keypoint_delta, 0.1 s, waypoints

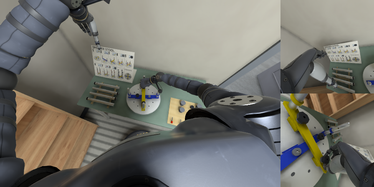R 31 734 459, -9 93 36, -97 0 -25, 14, tips 10 27 124, 20 67 126, 7 45 69, -10 40 63, -22 41 56. L -211 280 447, 0 100 0, 34 0 -94, 96, tips 15 12 123, 21 -106 124, 4 -106 125, -13 -107 122, -28 -104 102. Base. Head -20 62. Camera 820, 0 88 47, 100 0 0

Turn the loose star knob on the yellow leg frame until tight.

R501499499485500497512499504t511518494i499480493m500500499r500500500l500500499 L500500499 B500500500 E501500
